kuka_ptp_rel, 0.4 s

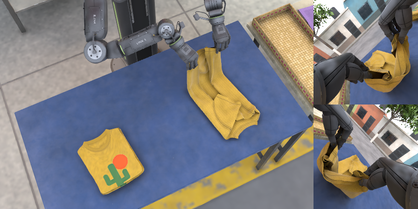R joints 42 33 -64 122 15 -77 57, 484 -31 958, 19 10 -98, 94 29 21, 0, tips 13 29 105, 18 43 106, 4 42 106, -11 38 103, -23 40 92. L joints 12 20 -26 127 9 -81 24, 480 99 958, 20 -8 -98, -95 21 -21, 0, tips 16 -36 106, 19 -46 107, 4 -37 103, -11 -38 102, -24 -40 92. Torso joints 779. Base. Camera 1135 -549 2268, -39 20 -90, 52 85 -4

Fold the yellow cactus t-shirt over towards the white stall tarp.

R: PTP_REL {A1 0.11, A2 -0.10, A3 0.05, A4 -0.65, A5 0.29, A6 0.43, A7 -0.20}
R: GRIP(0.0)
L: PTP_REL {A1 0.30, A2 -0.13, A3 0.01, A4 -0.67, A5 0.18, A6 0.21, A7 -0.12}
SET_base({forward 40.3, left -1.1, turn_left 0.10})
